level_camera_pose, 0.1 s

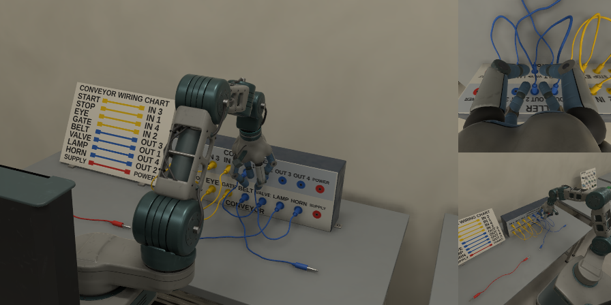R 102 662 1403, 13 95 27, -36 -21 91, 33, tips 0 -26 157, 26 0 157, 0 26 157, -26 0 157. Base. Camera 1625, 2 38 92, 100 -5 0
R526666601513595527464479591033t500500500i500500500m500500500r500500500 B500500500

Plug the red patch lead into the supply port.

R518662595514596523475481595035t500499500m500501500r499500500
